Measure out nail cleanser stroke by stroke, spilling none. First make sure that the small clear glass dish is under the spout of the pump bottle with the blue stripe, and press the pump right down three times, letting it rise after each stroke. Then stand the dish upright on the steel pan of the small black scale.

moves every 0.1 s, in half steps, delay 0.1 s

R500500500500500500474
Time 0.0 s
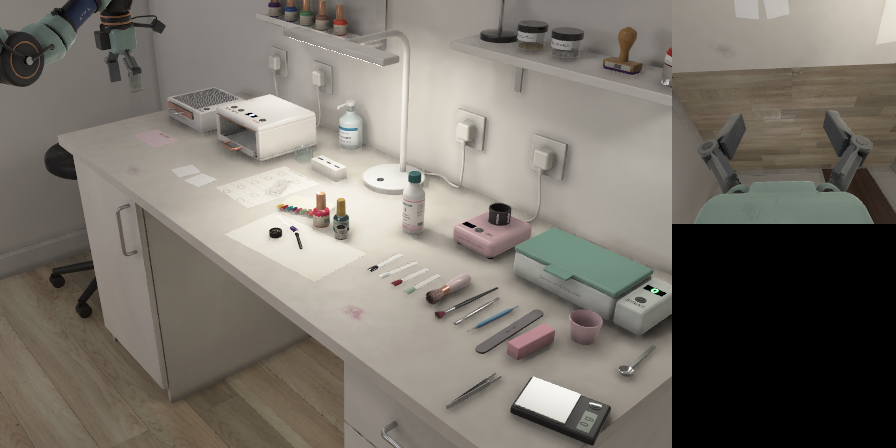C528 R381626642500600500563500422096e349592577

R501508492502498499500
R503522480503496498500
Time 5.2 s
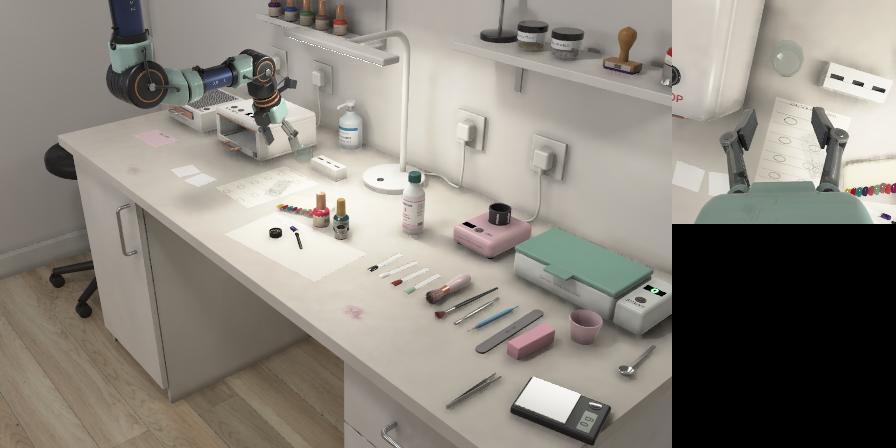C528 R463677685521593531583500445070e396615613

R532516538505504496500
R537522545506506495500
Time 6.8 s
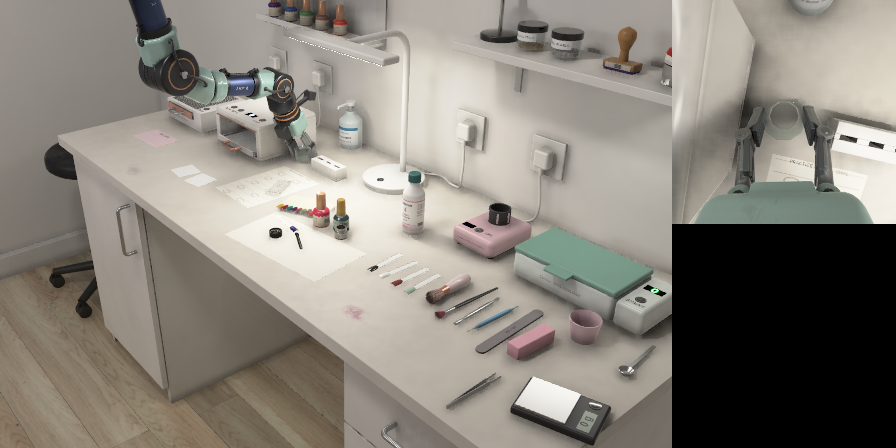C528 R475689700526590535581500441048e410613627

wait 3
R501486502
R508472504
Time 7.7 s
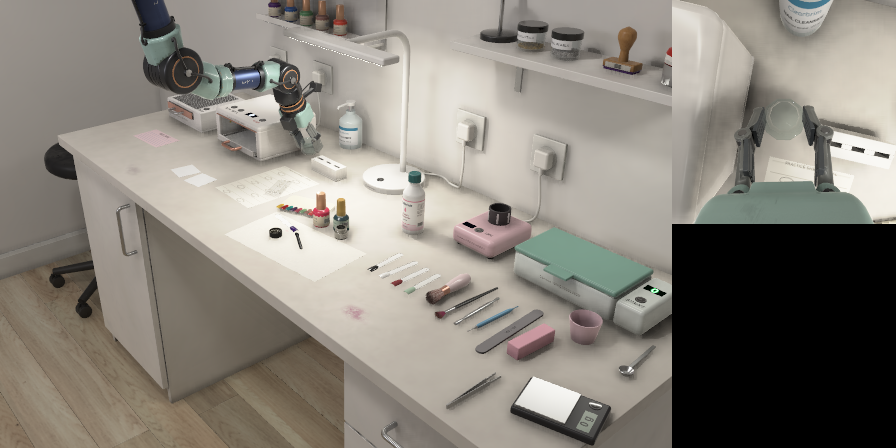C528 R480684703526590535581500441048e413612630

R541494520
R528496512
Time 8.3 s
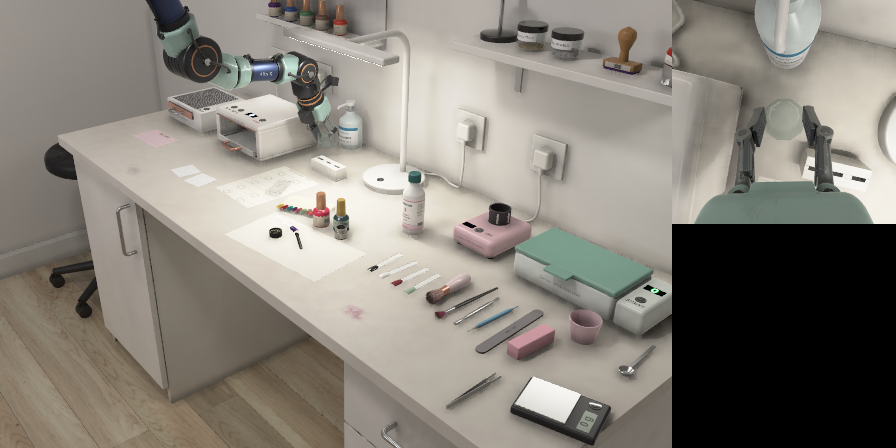C528 R490682707526590535581500441048e421609636

hold
R508504511
R516510523
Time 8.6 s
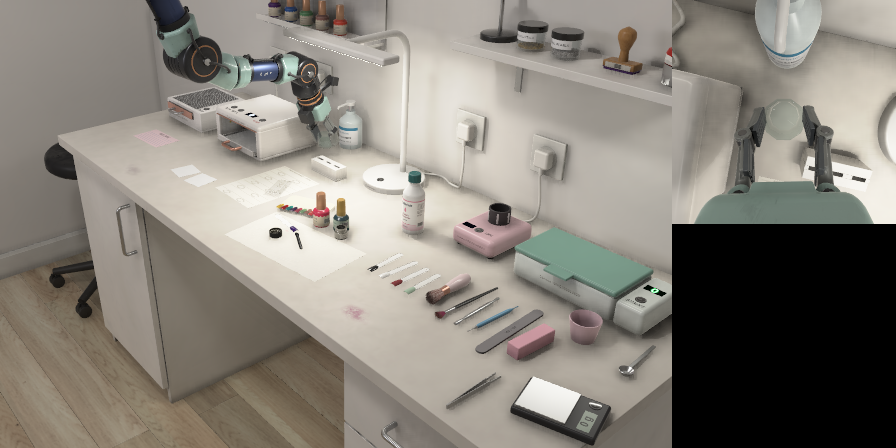C528 R490682707526590535581500441048e421609636

R521514529
R520518528
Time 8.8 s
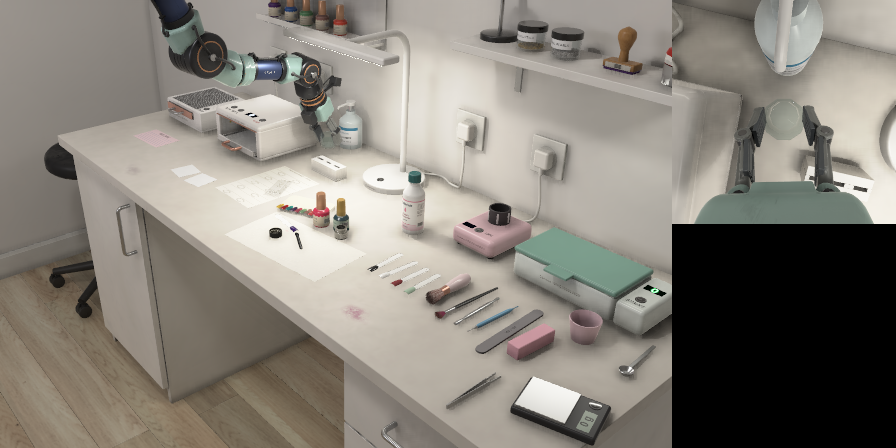C528 R492684710526590535581500441048e423607639

R518520524
R513520518
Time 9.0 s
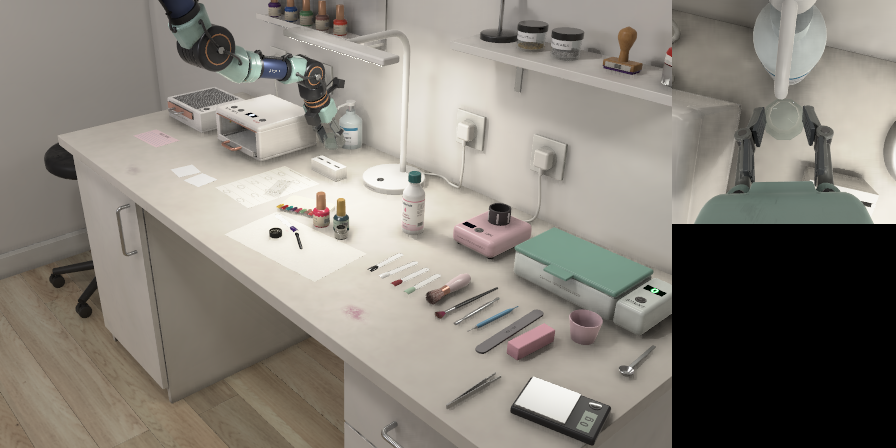C528 R494686713526590535581500441048e427604643

R508518511
R506516508
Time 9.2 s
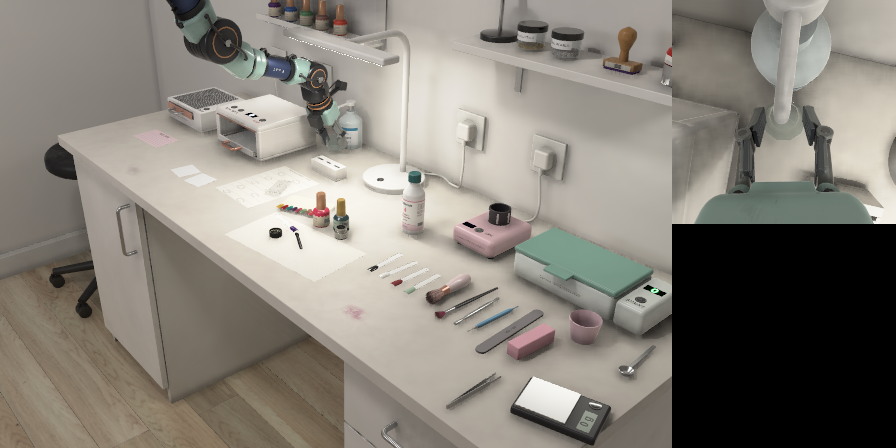C528 R495688715526590535581500441048e431601647

hold
hold
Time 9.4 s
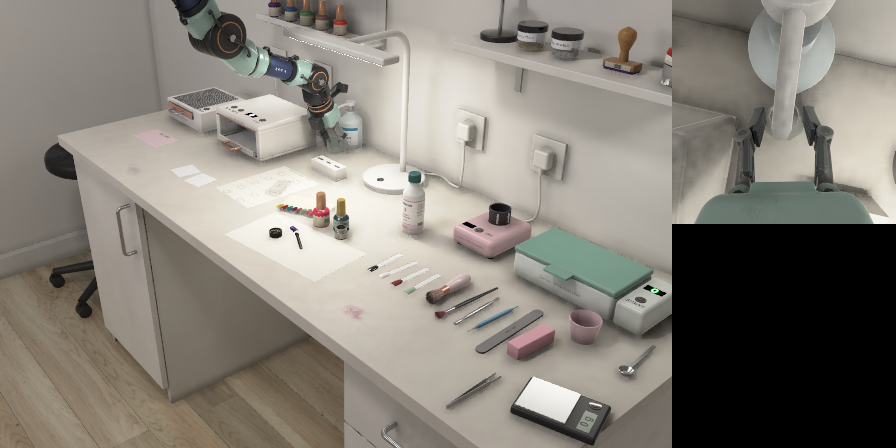C528 R496689716526590536581500441048e433599649

hold
R499502498500500500514
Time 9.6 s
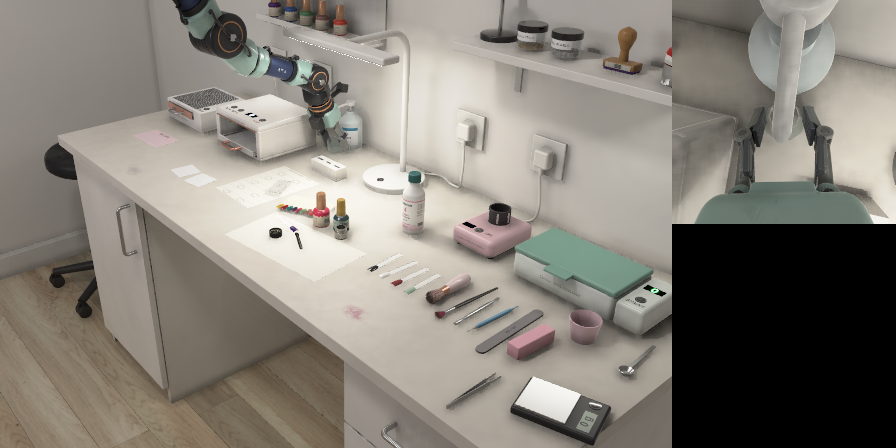C528 R496689716526590536581500441048e433599649

hold
hold
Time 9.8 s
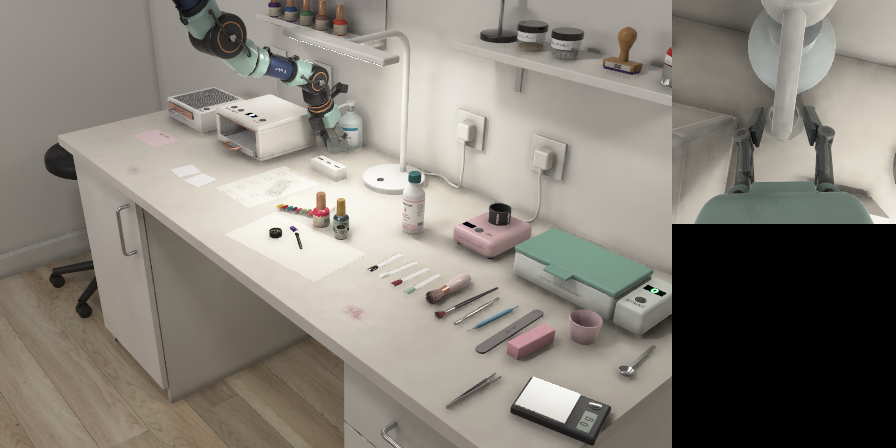C528 R496690716526590536581500441054e433599649

hold
R498494497
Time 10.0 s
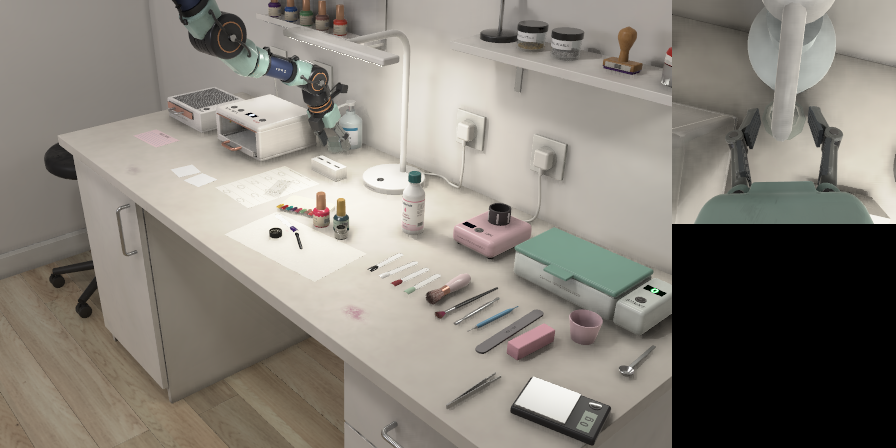C528 R496690716526590536581500441062e433599649

R494482492
R485470479
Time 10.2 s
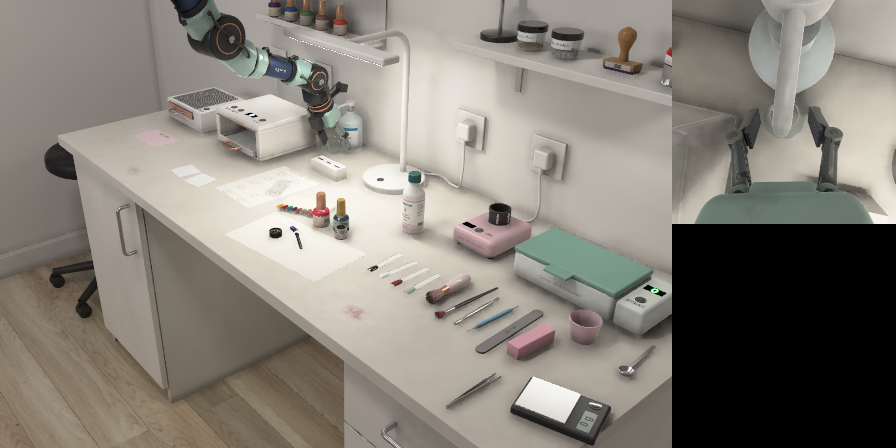C528 R495689715526590536581500441062e432600648

R477460468
R471460459
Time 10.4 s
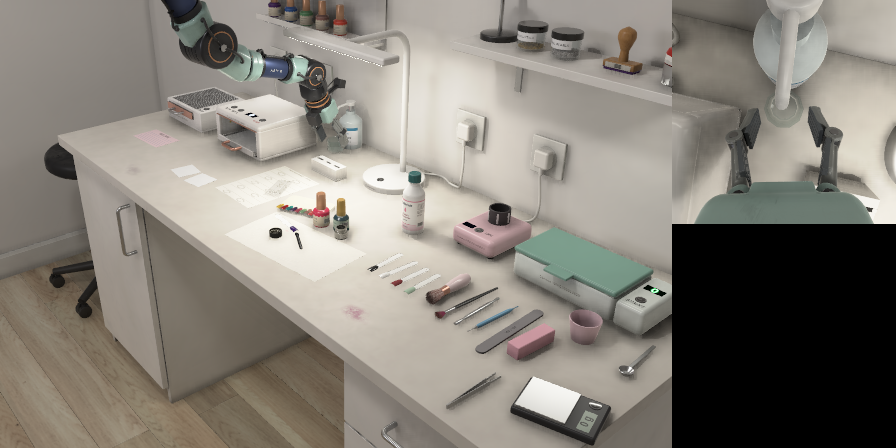C528 R493683712526590535581500441062e425606641

R472464461
R477476468
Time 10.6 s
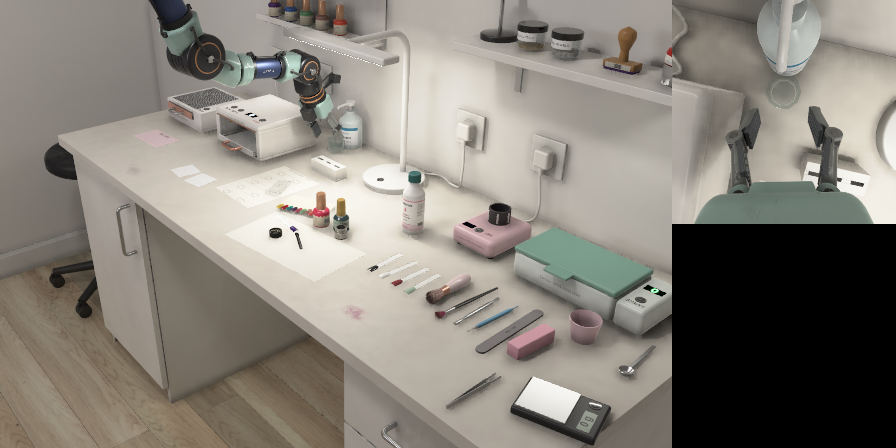C528 R490680708526590536581500441062e422608638

R484484477
R489490485
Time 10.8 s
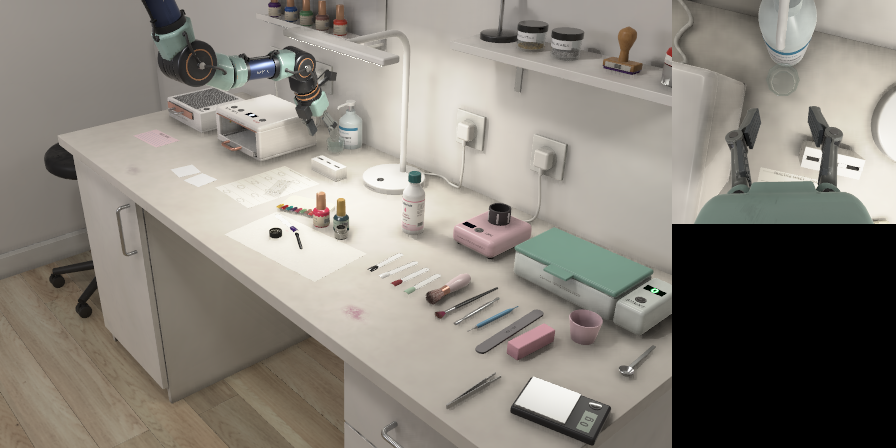C528 R488678705526590536581500441062e418610634

hold
hold
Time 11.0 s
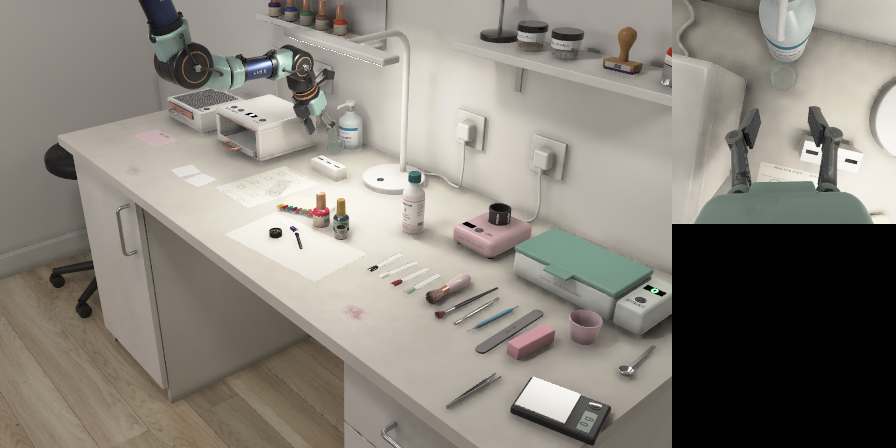C528 R487677704526590536581500441062e417611632

hold
hold
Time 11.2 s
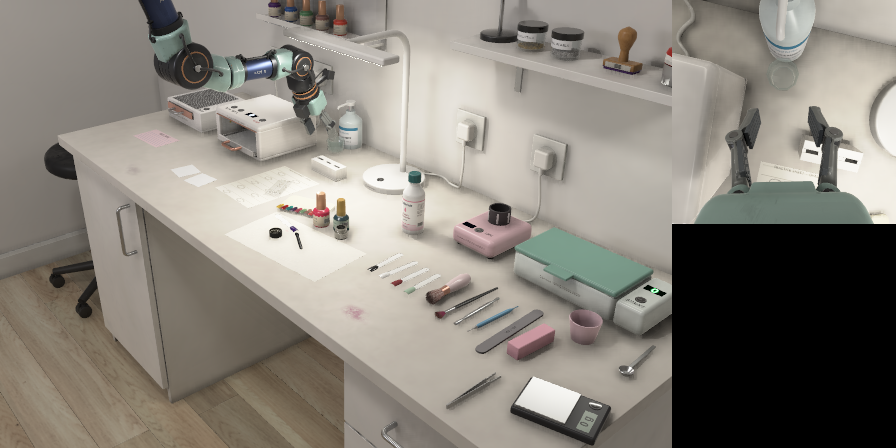C528 R487677704526590536581500441062e417611632

hold
R504486509505504496460
R508468519510510493460
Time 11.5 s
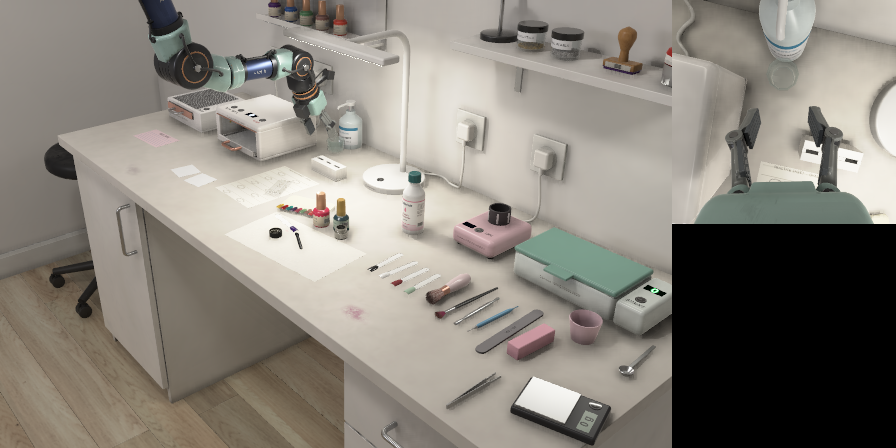C528 R488676704527589537580500440061e416611632

R514450529513514488460
R520434538517520483460
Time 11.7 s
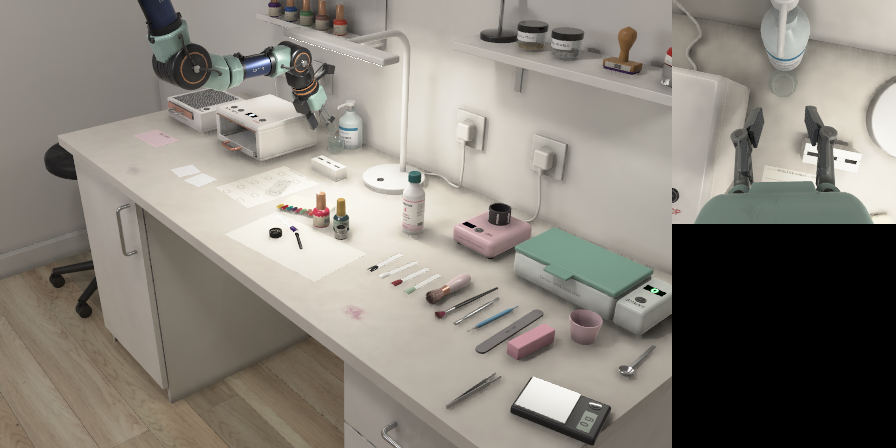C528 R489671707533586539577500436041e415611632

R526430543520522480460
R529438543522522482472
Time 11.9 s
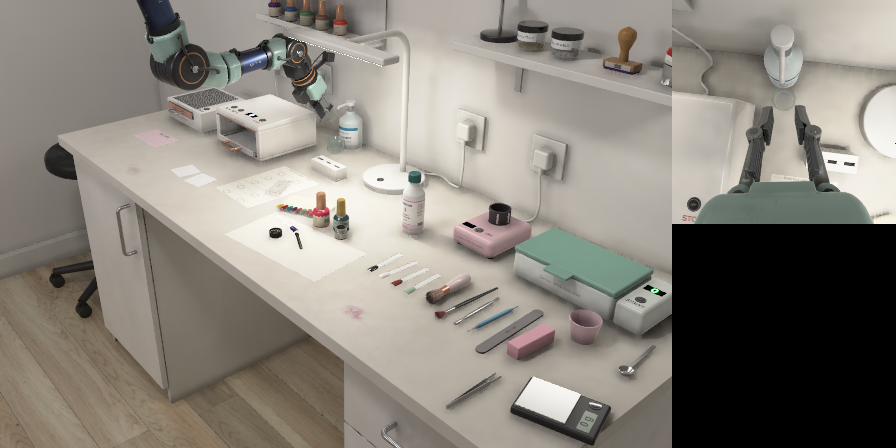C528 R491663712542580542571499430013e414611632

R541452550515516487500
R550470553507508493500
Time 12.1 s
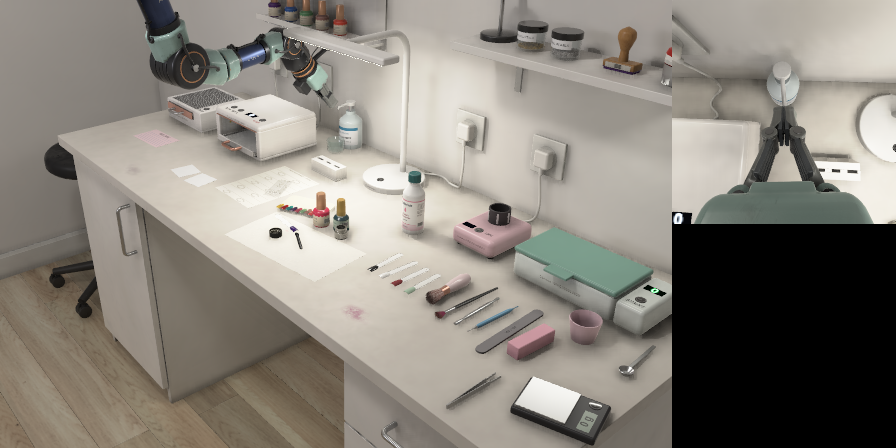C528 R494658715548576544567500426000e414611633

R555484552
R545500542
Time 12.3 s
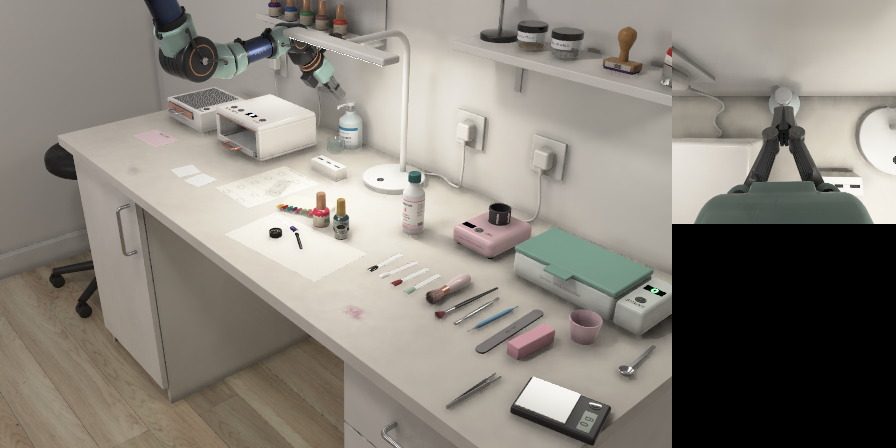C528 R500656722550574544566500425000e418609638

R534510530
R523514518
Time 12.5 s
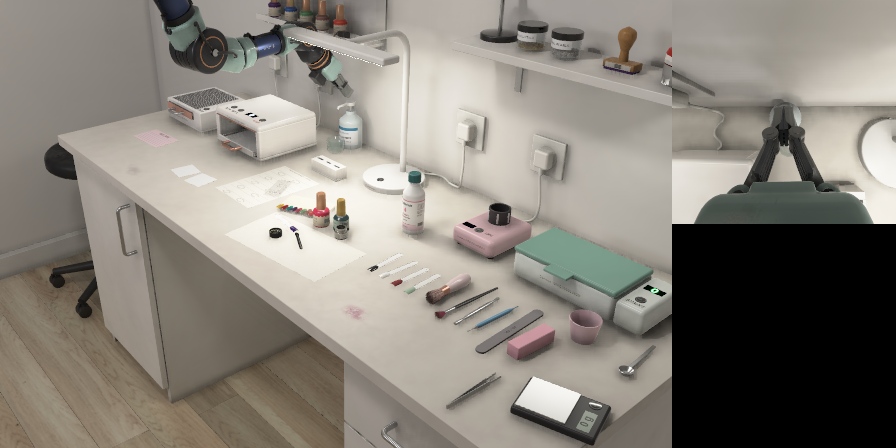C528 R506657727551574544566500424000e425605645

R509512506
R503504500
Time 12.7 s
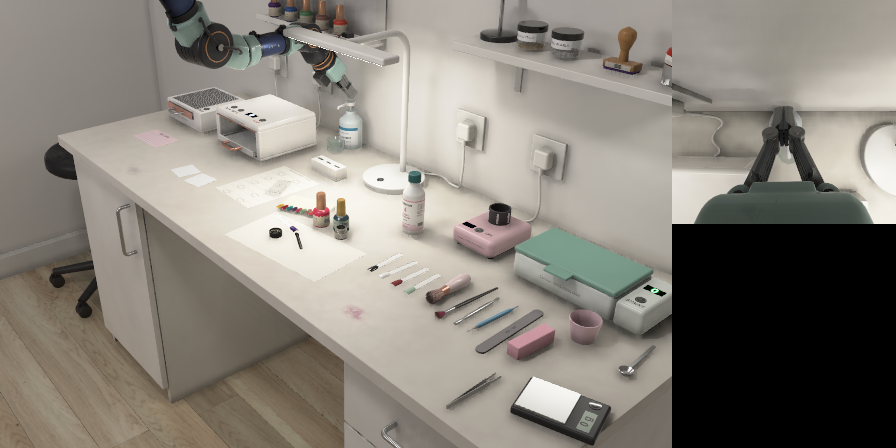C528 R507658728550574544566500425000e426604646

hold
hold
